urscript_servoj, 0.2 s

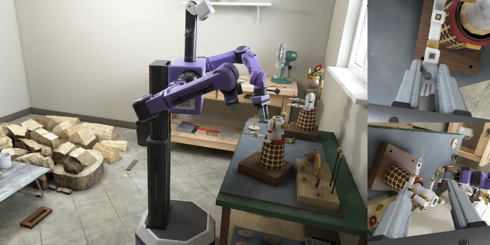R joints 107 125 101 119 101 124 140, 269 -406 426, 21 75 -63, -22 67 71, 50. L joints 111 7 74 97 -64 -74 -105, 454 -105 264, 23 -19 -95, -57 -82 2, 23. Torso joints 770. Base. Camera 193 -1574 750, -10 93 -34, 99 11 3
servoj([1.8662, 2.1868, 1.7608, 2.0824, 1.7667, 2.1582, 2.4443]) # right
rq_move(119) # right
servoj([1.9319, 0.1302, 1.2870, 1.6983, -1.1135, -1.2959, -1.8251]) # left
rq_move(193) # left
set_torso([0.770])
set_base([0.000, 0.000, 0.0000])

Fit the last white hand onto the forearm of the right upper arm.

servoj([1.9164, 0.1289, 1.2742, 1.7046, -1.1360, -1.2747, -1.8253]) # left
rq_move(255) # left
set_base([0.000, 0.000, -0.0001])
